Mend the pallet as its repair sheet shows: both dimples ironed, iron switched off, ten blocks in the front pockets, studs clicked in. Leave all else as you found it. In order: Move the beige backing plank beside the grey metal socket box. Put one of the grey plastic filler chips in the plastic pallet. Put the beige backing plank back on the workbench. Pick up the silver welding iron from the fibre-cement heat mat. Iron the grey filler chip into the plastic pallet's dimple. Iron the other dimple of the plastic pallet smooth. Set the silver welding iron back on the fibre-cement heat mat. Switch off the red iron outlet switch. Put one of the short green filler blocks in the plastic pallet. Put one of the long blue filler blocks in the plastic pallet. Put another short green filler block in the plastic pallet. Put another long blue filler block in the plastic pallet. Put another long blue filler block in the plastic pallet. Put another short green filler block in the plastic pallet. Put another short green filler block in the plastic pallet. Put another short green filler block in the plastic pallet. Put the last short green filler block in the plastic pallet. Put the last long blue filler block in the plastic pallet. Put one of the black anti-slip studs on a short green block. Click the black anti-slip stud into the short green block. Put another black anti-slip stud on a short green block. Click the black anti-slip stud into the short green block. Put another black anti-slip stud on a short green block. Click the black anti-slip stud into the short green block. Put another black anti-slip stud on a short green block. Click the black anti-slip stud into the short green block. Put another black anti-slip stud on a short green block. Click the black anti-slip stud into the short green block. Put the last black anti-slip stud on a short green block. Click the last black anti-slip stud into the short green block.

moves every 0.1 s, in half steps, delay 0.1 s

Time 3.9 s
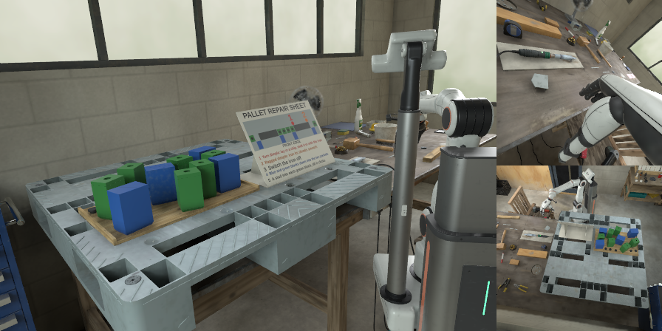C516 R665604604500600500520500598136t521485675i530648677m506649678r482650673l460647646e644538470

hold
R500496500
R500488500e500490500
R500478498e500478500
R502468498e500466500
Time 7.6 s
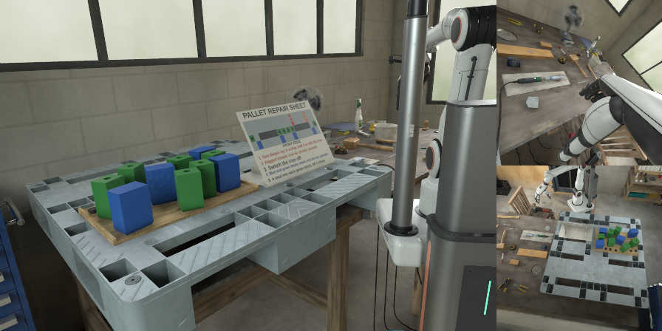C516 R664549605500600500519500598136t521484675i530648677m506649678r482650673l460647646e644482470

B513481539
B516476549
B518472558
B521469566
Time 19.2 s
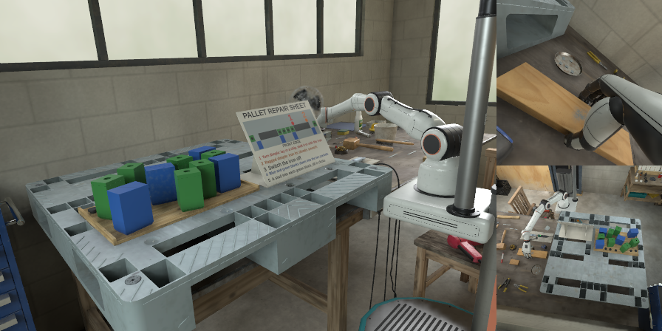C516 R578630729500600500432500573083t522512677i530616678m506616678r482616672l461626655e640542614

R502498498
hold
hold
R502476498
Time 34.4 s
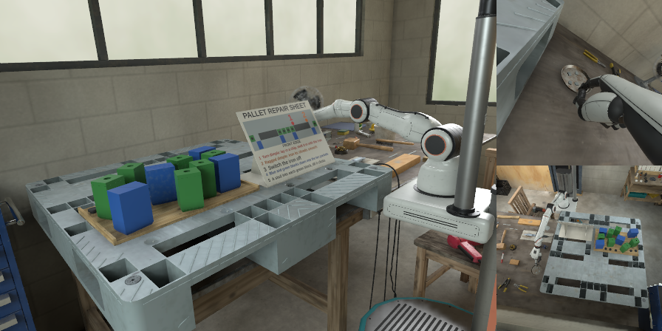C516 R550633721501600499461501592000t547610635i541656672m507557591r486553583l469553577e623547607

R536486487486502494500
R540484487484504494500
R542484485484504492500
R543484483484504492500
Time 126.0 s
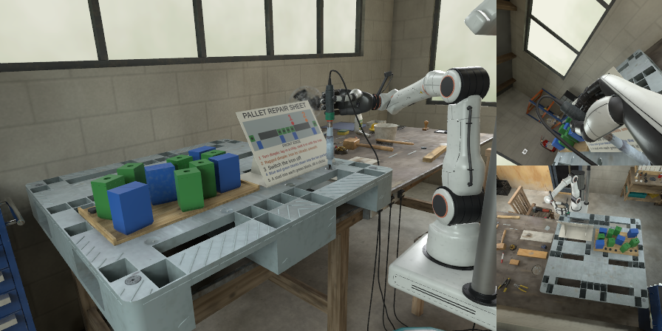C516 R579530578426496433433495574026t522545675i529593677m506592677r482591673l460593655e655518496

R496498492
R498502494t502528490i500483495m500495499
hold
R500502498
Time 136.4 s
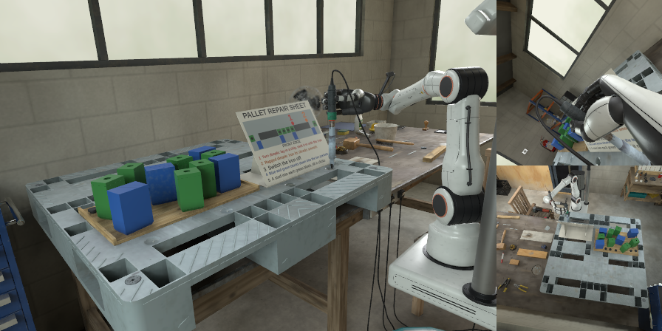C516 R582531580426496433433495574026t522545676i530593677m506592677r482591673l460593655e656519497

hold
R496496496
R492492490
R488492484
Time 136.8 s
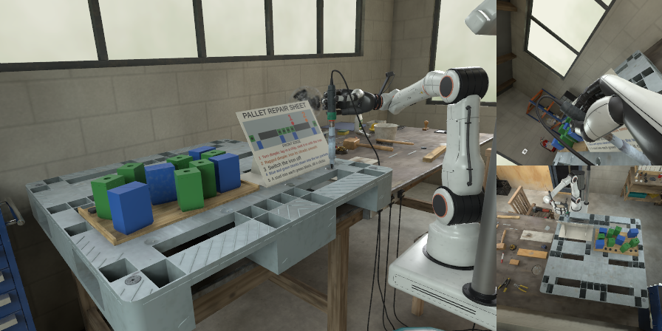C516 R581531579426496433433495574026t522545676i529593677m506592677r482591673l460593655e656519497

R485492482
R488496484
R492498488
R496502494
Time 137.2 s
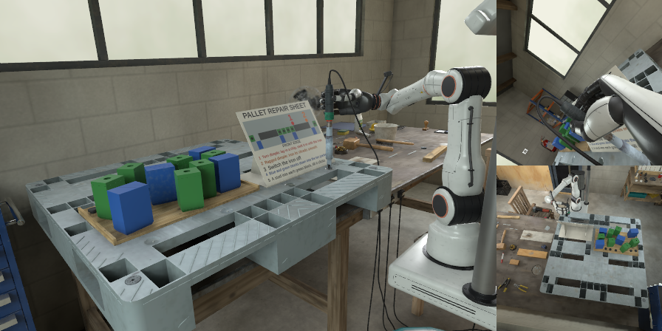C516 R578530576426496433433495574026t522545676i529593677m506592677r482591673l460593655e655518494

R500504498
hold
hold
hold
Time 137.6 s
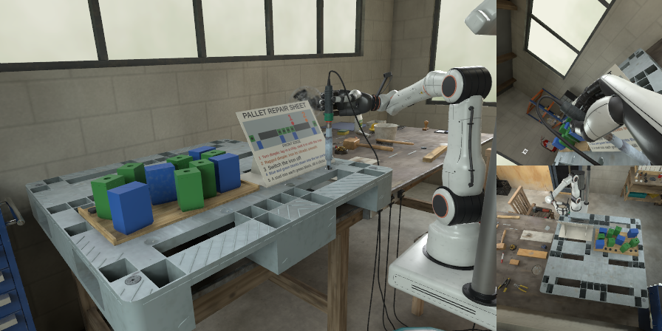C516 R578531576426496433433495574026t522545676i529593677m506592677r482591673l460593655e655518494

hold
hold
hold
hold
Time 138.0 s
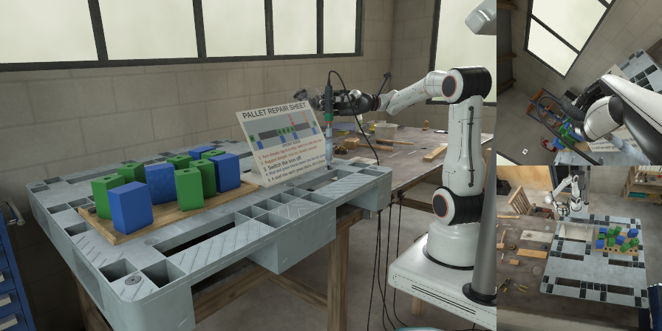C516 R578531576426496433433495574026t522545676i529593677m506592677r482591673l460593655e655518494

hold
hold
hold
hold
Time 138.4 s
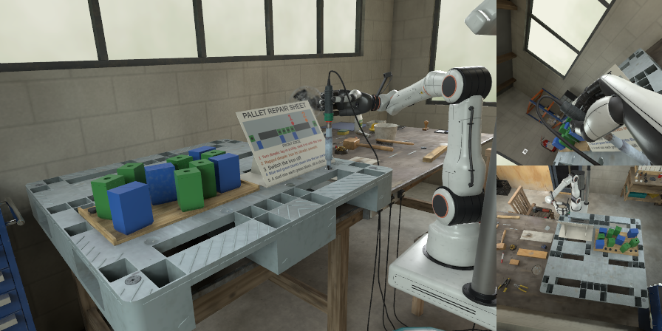C516 R578531576426496433433495574026t522545676i529593677m506592677r482591673l460593655e655518494

hold
hold
hold
hold
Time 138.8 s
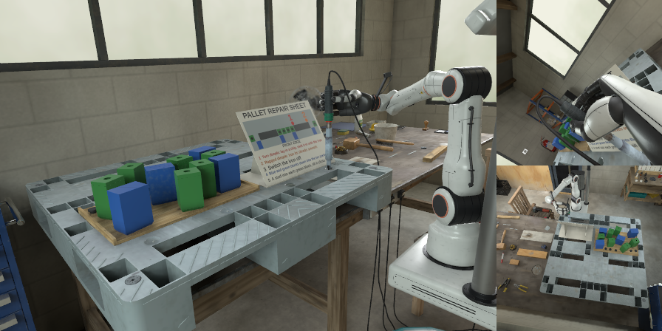C516 R578531576426496433433495574026t522545676i529593677m506592677r482591673l460593655e655518494

hold
hold
R500494502t502528490
R500490508
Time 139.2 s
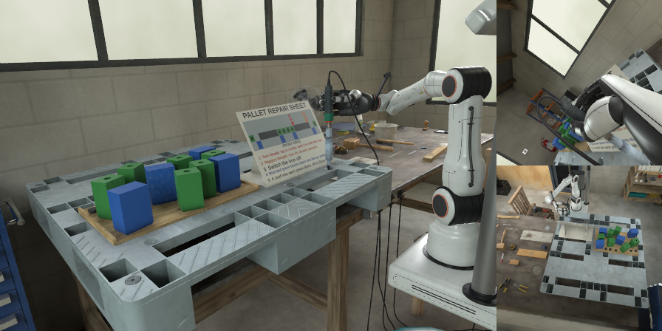C516 R578531576426496433433495574026t522545676i529593677m506592677r482591673l460593655e655518494

R500490512
R502496516
R502498512
R502500508
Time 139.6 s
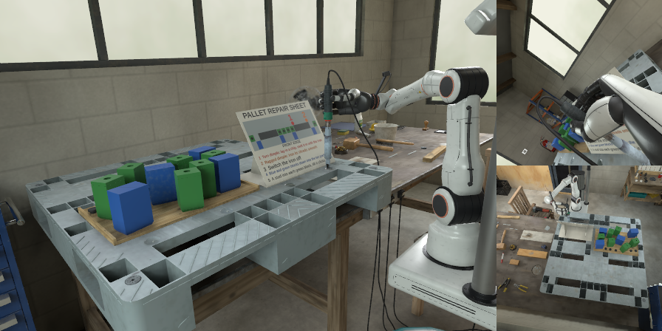C516 R578530580426496433433495574026t521545676i529592677m506592677r482591673l460593655e655519497

R500502502
R500502500
R500502498
hold
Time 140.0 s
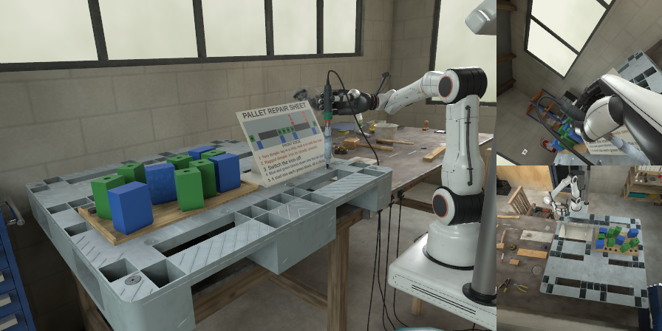C516 R578531580426496433433495574026t522545676i529593677m506592677r482591673l460593655e655519498

hold
hold
hold
hold
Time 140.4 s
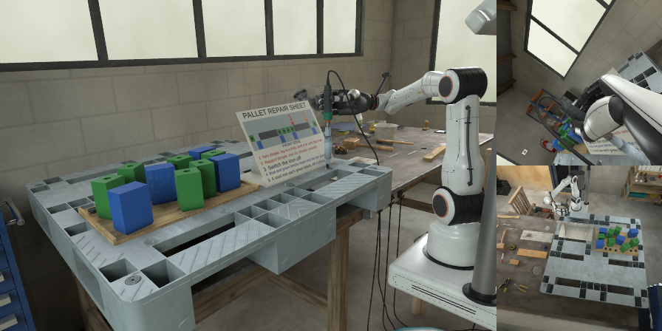C516 R578531580426496433433495574026t522545676i530593677m506592677r482591673l460593655e655519498

hold
hold
hold
hold
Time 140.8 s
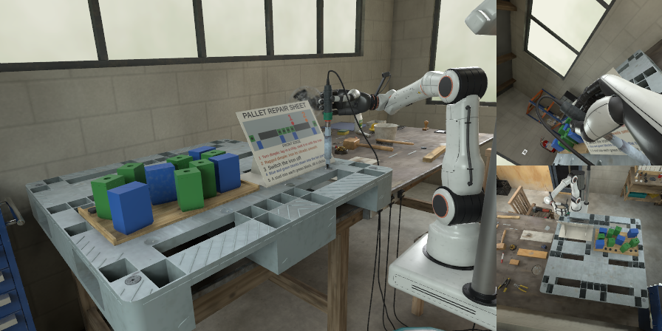C516 R578531580426496433433495574026t522545676i530593677m506592677r482591673l460593655e655519498

hold
hold
hold
hold
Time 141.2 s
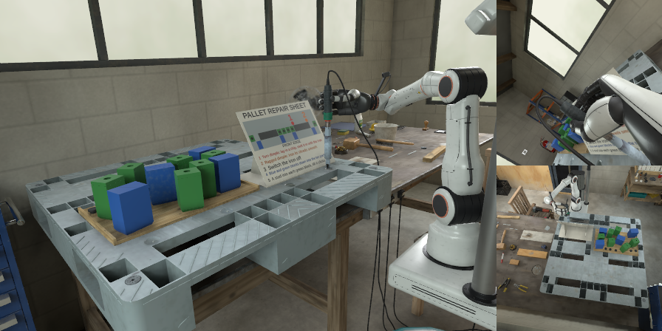C516 R578531580426496433433495574026t522545676i530593677m506592677r482591673l460593655e655519498

hold
hold
hold
R502496496
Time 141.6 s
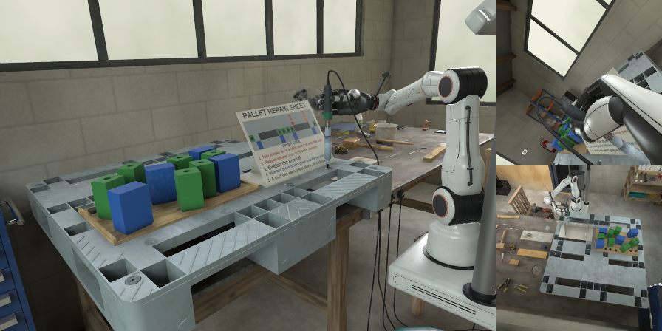C516 R578531580426496433433495574026t522545676i530593677m506592677r482591673l460593655e655519498

R504492494
R508492490
R510492488
R508496488
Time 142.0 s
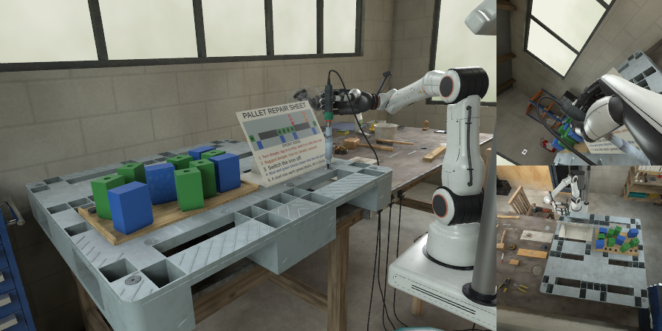C516 R579530579426496433433495574026t521545676i529592677m506592677r482591673l460593655e655519497

R504500492
R502502496
R502502498
hold
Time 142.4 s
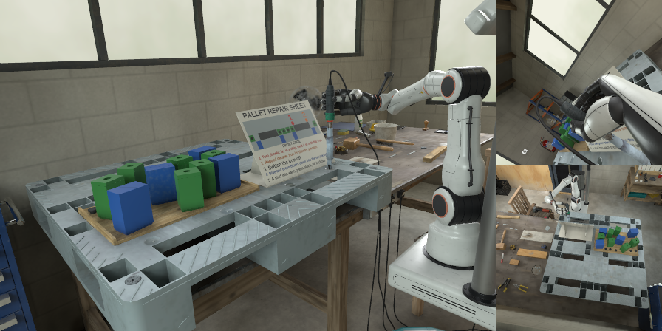C516 R580531578426496433433495574026t521545676i529592677m506592677r482591673l460593655e656518495

hold
hold
hold
hold
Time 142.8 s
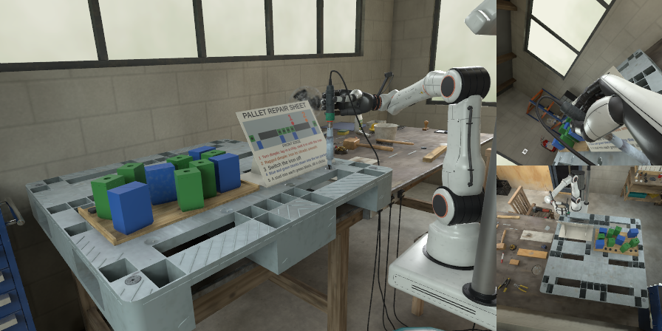C516 R580531578426496433433495574026t521545676i529592677m506592677r482591673l460593655e655518495

hold
hold
hold
hold
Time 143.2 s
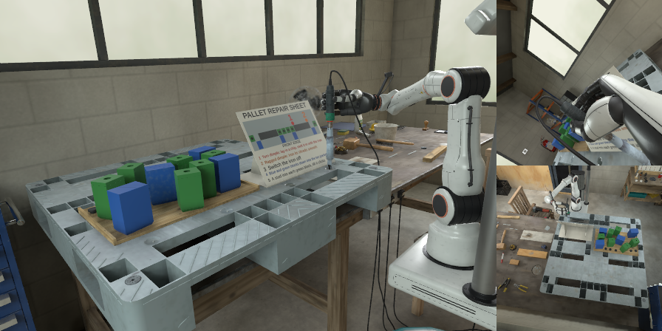C516 R580531578426496433433495574026t521545676i529592677m506592677r482591673l460593655e655518495

hold
hold
hold
hold
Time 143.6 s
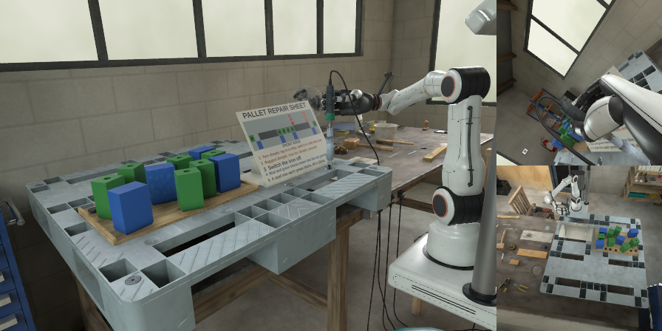C516 R580531578426496433433495574026t521545676i529593677m506592677r482591673l460593655e655518495

hold
hold
hold
hold
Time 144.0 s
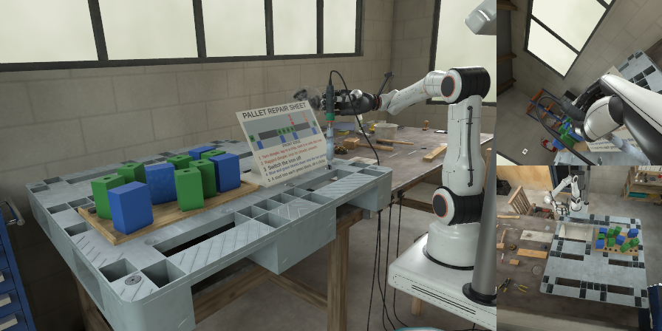C516 R580531578426496433433495574026t521545676i529592677m506592677r482591673l460593655e655518495

R496488504
R490480508
R490478508
R494484504
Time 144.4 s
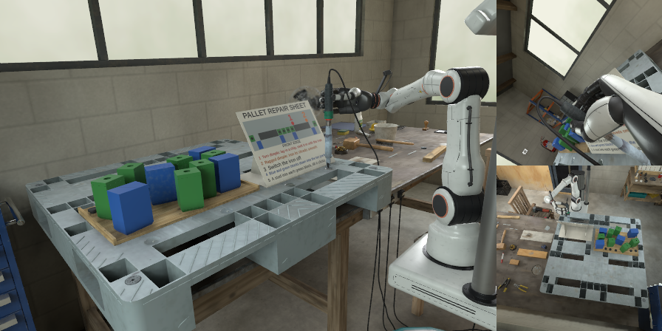C516 R578528579426496433433495574026t521545676i529592677m506592677r482591673l460593655e655519497

R498488502
R500492500
hold
hold
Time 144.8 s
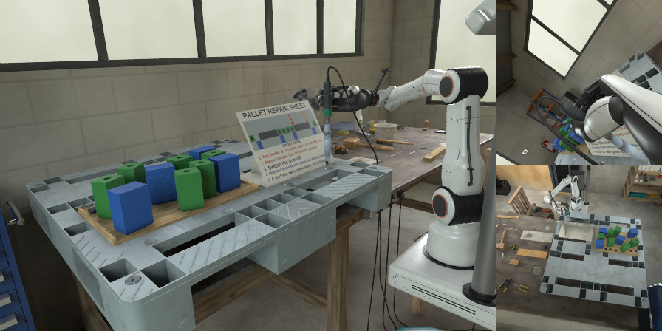C516 R578527580426496433433495574026t521545676i529592677m506592677r482591673l460593655e655519497

hold
R510502494
R520506489
R522508489t504528490r501496499
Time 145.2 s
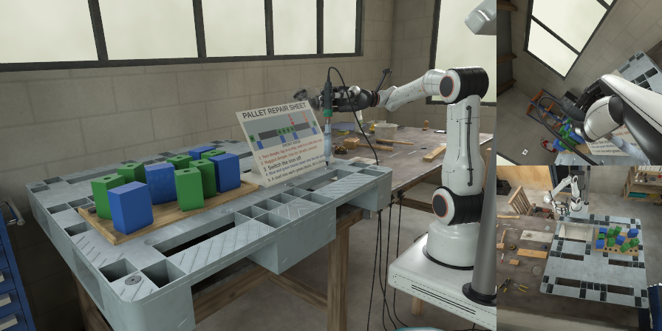C516 R579528579426496433433495574026t521545676i529592677m506592677r482591673l460593655e655519496

R518508491
R508508496
R500508498
hold
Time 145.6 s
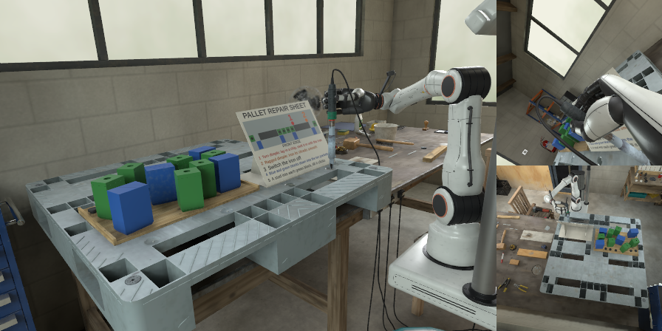C516 R581530578426496433434495575026t521545676i529592677m506592677r483591673l460593655e656518495

R498500498
hold
hold
R502498498
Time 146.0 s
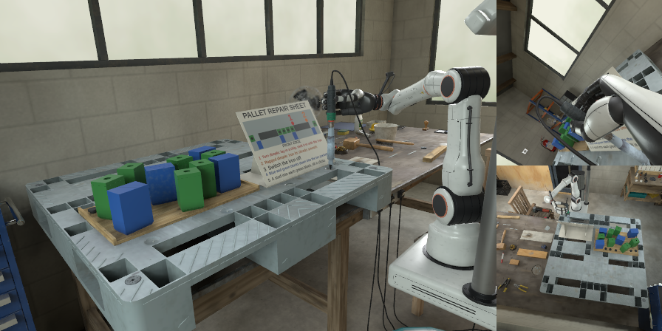C516 R581531578426496433433495574026t521545676i529593677m506592677r483591673l460593655e656518495

hold
hold
hold
hold
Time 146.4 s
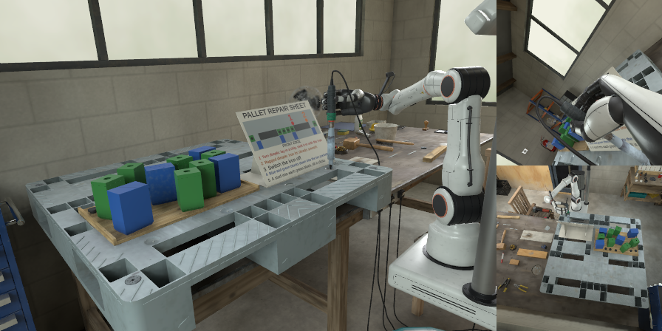C516 R581531578426496433433495574026t521545676i529593677m506592677r483592673l460593655e656518495

hold
hold
hold
hold
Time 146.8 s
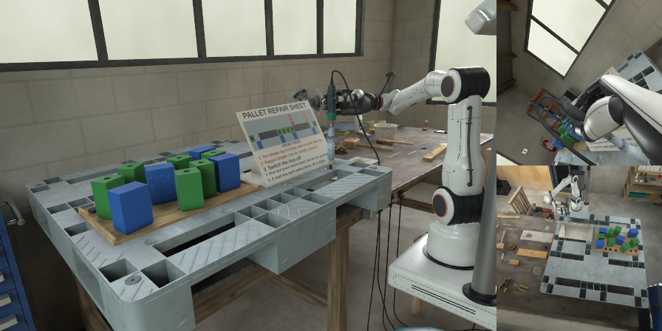C516 R581531578426496433433495574026t521545676i529593677m506592677r483592673l460593655e656518495

hold
hold
hold
hold
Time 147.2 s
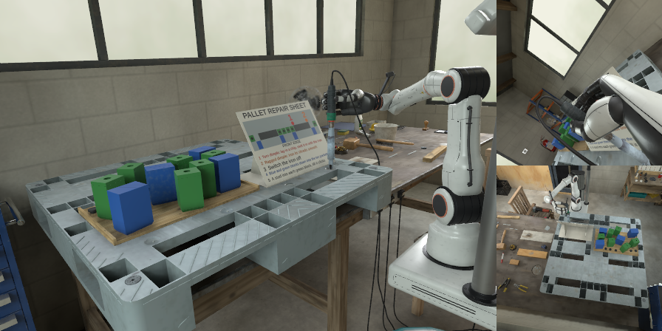C516 R581531578426496433433495574026t521545676i529593677m506592677r483592673l460593655e656518495

hold
hold
R500498498
R500500498
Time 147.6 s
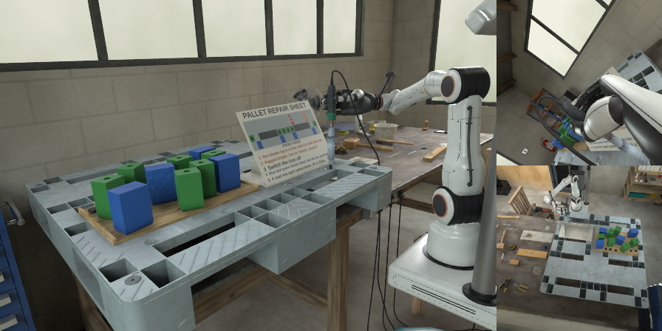C516 R581531578426496433433495574026t521545676i529593677m506592677r483591673l460593655e656518495

hold
R500500498
hold
hold
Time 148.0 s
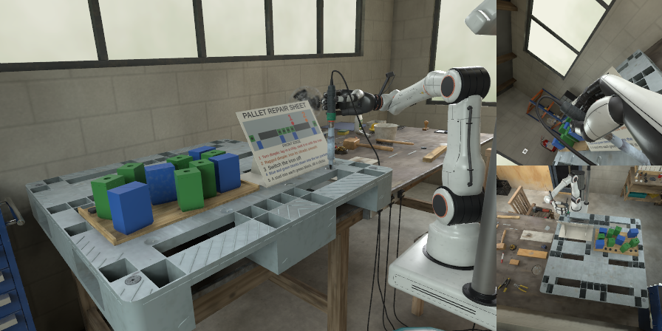C516 R581531578426496433433495574026t522545676i530593677m506592677r483591673l460593655e656518495

hold
hold
hold
hold
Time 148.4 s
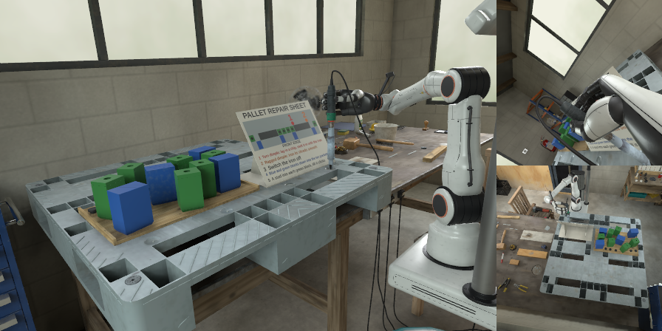C516 R581531578426496433433495574026t522545676i530593677m506592677r483591673l460593655e656518495

hold
hold
hold
hold
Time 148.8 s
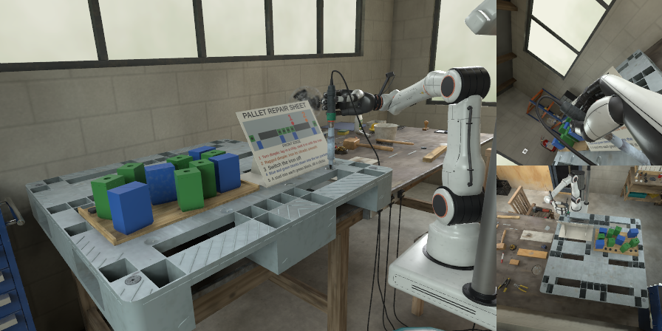C516 R581531578426496433433495574026t522545676i530593677m506592677r483591673l460593655e656518495

hold
hold
hold
hold
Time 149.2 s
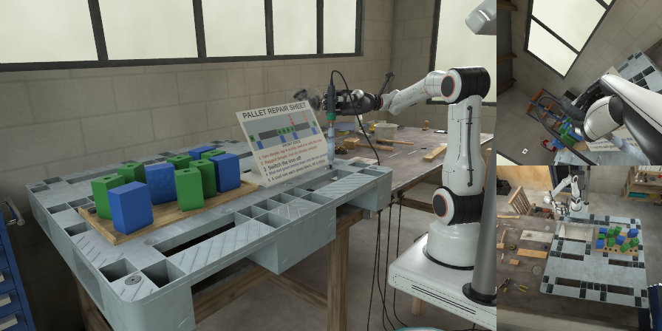C516 R581531578426496433433495574026t522545676i530593677m506592677r483591673l460593655e656518495

R502482498500504500500
R506464500500508500500
R524450509500514500500t505528490r500496499
R545454527500520500500
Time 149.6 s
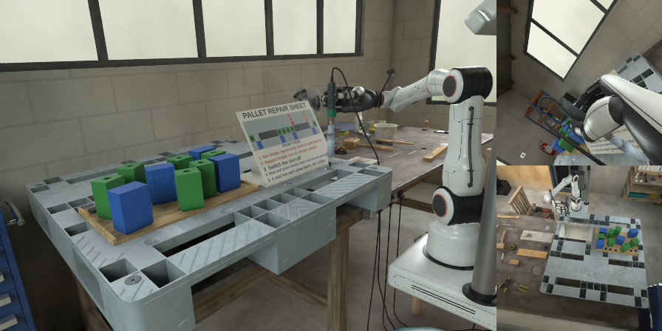C516 R583526579422496437438495578026t522545676i529593677m506592677r483592673l460593655e656518492

R569466544500522502500
R582482556500522500500
R588488563500524500500
R586490563500524502500
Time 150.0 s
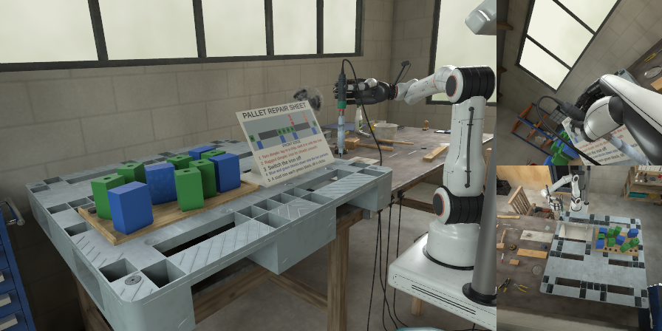C516 R596521590414496450450495586026t522545676i529593677m506592677r482591673l460593655e657518491

R580496566500524502500
R578498572502524502500
R572504576502524502500
R566508580500524502500
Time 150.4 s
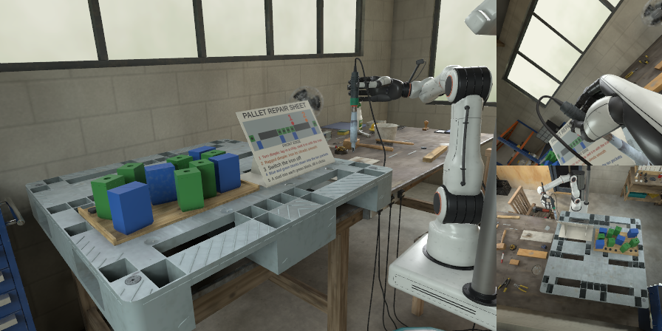C516 R613521606406496466466493594026t522545676i529593677m506592677r482591673l460593655e659519496

R557514582500524502500
R551520585500524502500
R547524589500526502500
R541524589500526502500
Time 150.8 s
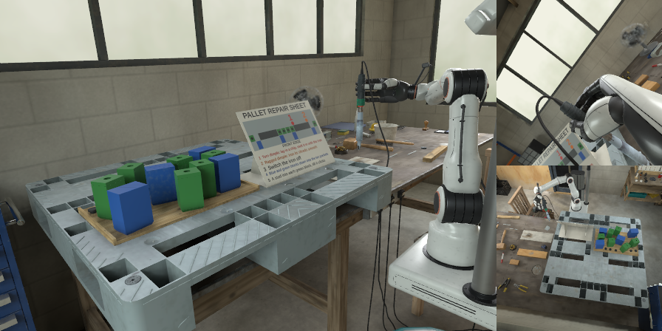C516 R626525625402496482482493598026t522545676i529593677m506592677r482591673l460593655e662520506

R541526591500526502500
R541528591500526502500
R541528591500528502500
R539526589500528502500
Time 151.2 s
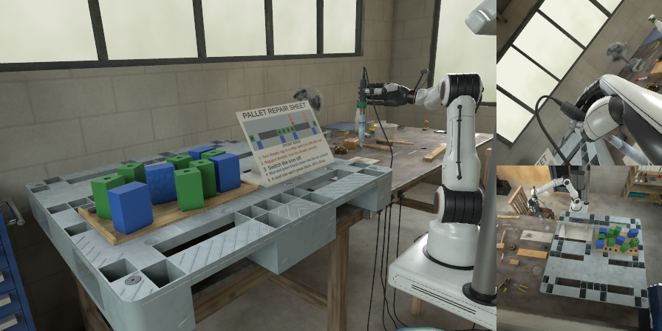C516 R636532649400496502502492600026t522545676i529593677m506592677r482591673l460593655e667525518

R537524587500526502500
R537526589500526502500
R537526589500528502500
R537526587500528502500
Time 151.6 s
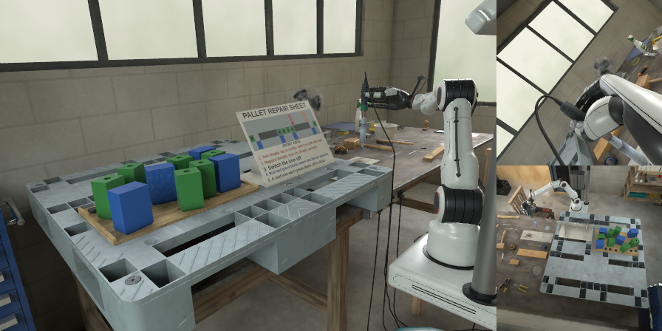C516 R644537667401495516517492598026t522545676i529593677m506592677r482591673l460593655e669529526

R537524589500528502500
R537524589500526502500
R535524589500526502500
R535524589500528502500
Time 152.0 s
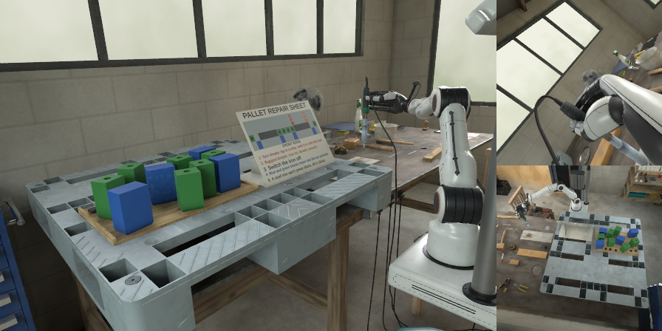C516 R654544690406494535535491593026t522545676i529593677m506592677r482591673l460593655e672538540

R535524589500528502500
R533528585502526500500
R512540556506514496500
R485550520512502488500
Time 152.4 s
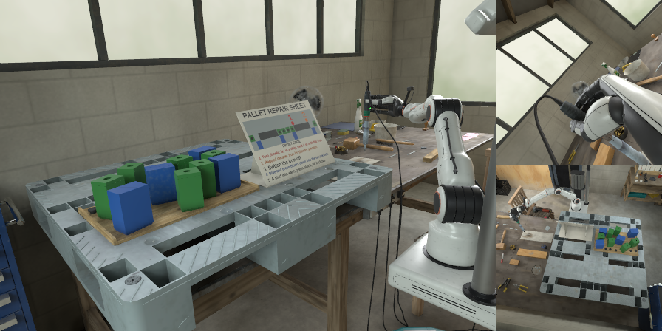C516 R661550707412495547548490587026t522545676i529593677m506592677r482591673l460593655e673546548

R464554487515490482500
R453548465515482480500
R451540457513478478500
R451530457513476476500
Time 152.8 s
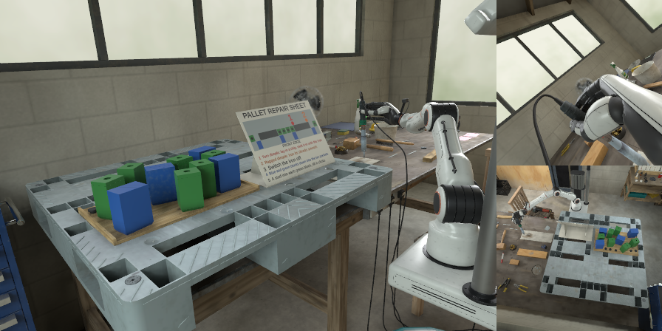C516 R653563704408503539537474589026t523545676i529593677m506592677r482590673l460593655e674551553

R451526457513476474500t502528490i500482494m500496499
R453530457513476472500
R453532459511476470500
R455536463509476470500
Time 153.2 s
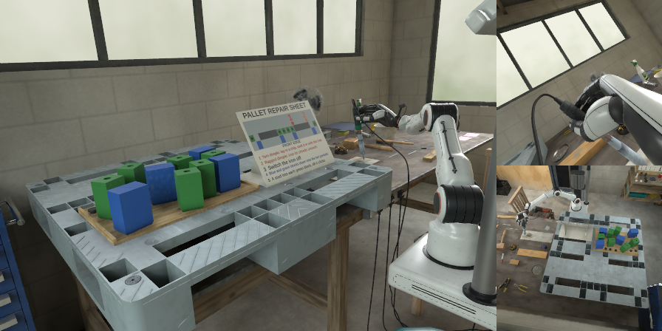C516 R642568694405517525516460590026t524545676i530593677m506592678r483590673l460593655e674551553

R457540465507476468500
R457544465507478468500
R459544465507480468500t499528490m500495498
R457542465505480468500
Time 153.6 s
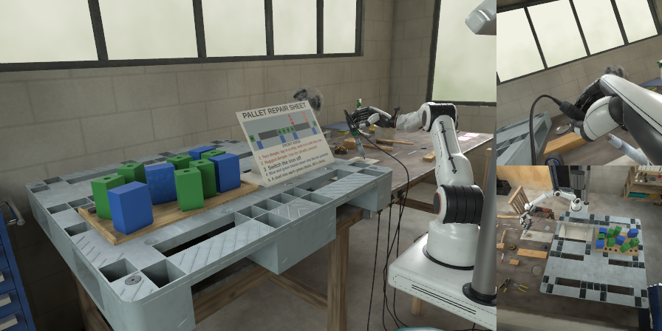C516 R632577686408538512492453588026t524545676i531593677m506592678r482591673l460593655e672551553

R459542467503480466500
R461546469503480466500
R463548471505482466500
R463550471503484466500
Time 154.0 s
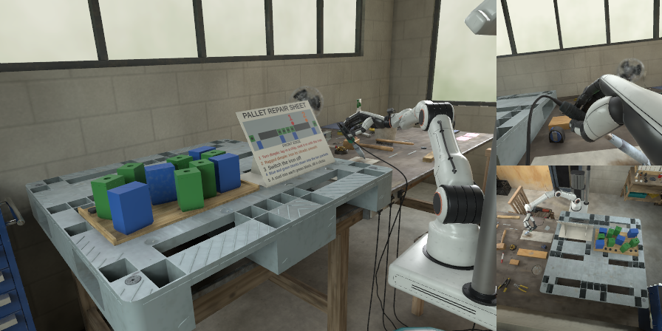C516 R624587679419559502468454583026t523545676i530593677m505592677r482591673l460593655e670550553

R465552473503486464500
R465554473503486464500
R469554477501488464500
R469556479501490464500
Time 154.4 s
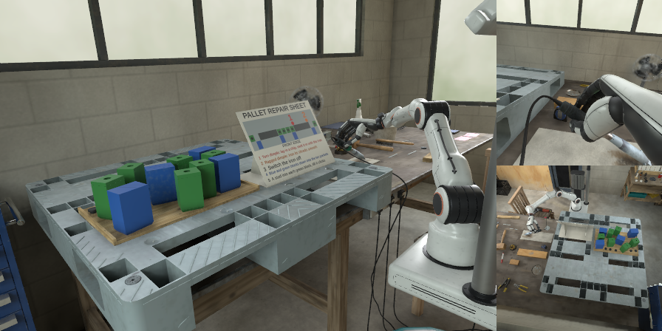C516 R616602673440580495447465577026t523545676i530593677m505592677r482591673l460593655e664548552

R473556481501490464500
R475556481501492464500
R476554485501494462500
R478554487501494462500
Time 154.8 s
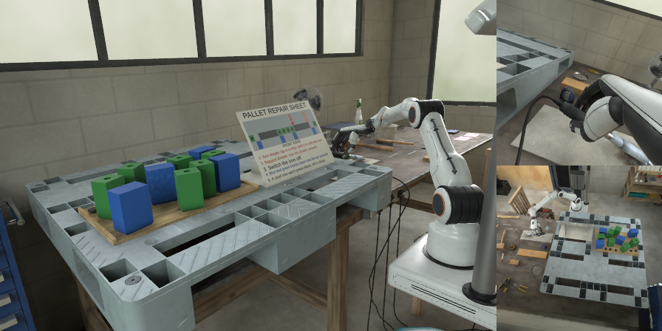C516 R612614669461592493436478574026t522545676i530592677m505592677r482592673l460593655e659547551

R480554489501494462500
R484550490501496466500
R488538492501498472500
R492524494501500482500
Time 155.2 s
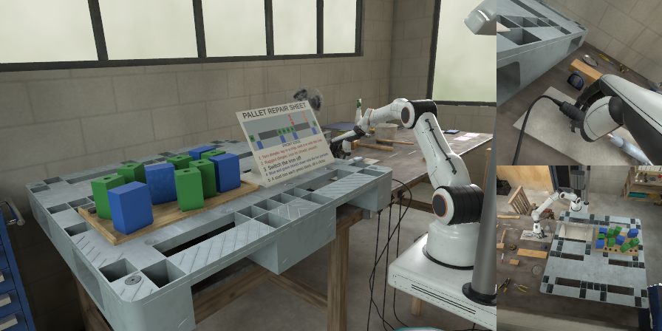C516 R610626668487599492430496571026t522545675i530593677m505592677r482592673l460593655e653546551

R496510496502500492500
R500504498t500521493i499487496m501496499r500497499
Rt500507498i500495499m500499500r500499500
R500502496t500499500i500501500m500501500r500501500l500501500
